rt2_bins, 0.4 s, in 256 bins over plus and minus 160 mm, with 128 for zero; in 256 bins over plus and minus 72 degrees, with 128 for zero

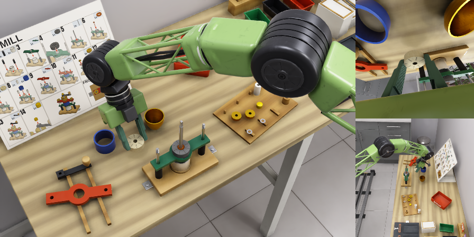R 1018 139 60, -39 17 -91, -41 -91 0, 43. Base. Camera 576 704 1099, 30 -53 -79, -87 -50 1

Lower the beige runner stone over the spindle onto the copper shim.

0 104 122 199 128 128 142 160 128 128 128
